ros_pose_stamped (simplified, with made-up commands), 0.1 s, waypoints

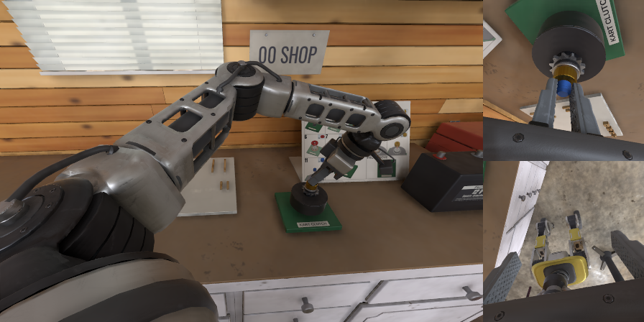R 326 -103 433, 0 0 -100, 0 -100 0, 110. L 505 240 137, -10 44 -89, -97 -24 0, 17. Base. Head 50 33. Camera 97 68 449, 54 64 -54, 77 -64 0
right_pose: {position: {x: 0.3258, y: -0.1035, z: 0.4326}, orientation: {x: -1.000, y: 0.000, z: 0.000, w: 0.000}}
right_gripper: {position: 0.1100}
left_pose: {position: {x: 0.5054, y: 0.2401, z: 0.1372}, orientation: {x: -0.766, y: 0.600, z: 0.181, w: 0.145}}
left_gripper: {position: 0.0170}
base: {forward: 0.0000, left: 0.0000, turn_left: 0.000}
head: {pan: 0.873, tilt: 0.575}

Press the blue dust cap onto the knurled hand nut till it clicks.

right_pose: {position: {x: 0.3255, y: -0.1035, z: 0.4331}, orientation: {x: -1.000, y: 0.000, z: 0.000, w: 0.000}}
left_pose: {position: {x: 0.5041, y: 0.2400, z: 0.1392}, orientation: {x: -0.763, y: 0.604, z: 0.181, w: 0.143}}
left_gripper: {position: 0.0004}
base: {forward: 0.0001, left: -0.0001, turn_left: -0.001}
head: {pan: 0.865, tilt: 0.572}
